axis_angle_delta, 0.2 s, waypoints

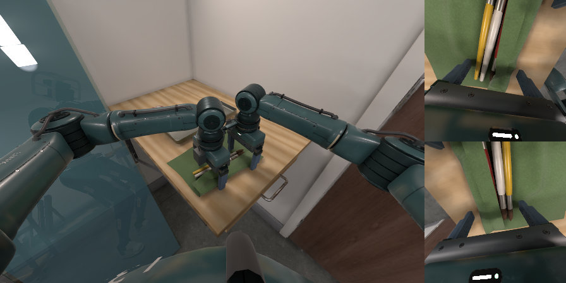R 503 -33 843, -1 -1 -100, 73 69 -1, 99. L 420 60 842, -1 0 -100, -73 -68 0, 100. Base. Head 8 42. Camera 112 12 1250, 74 10 -67, 14 -99 0

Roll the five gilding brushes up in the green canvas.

right position: 0.0 0.0 -0.6; rotation: 0.66 -0.74 -0.12 0.1
left position: 0.1 0.0 -0.5; rotation: -0.57 -0.73 -0.39 0.1
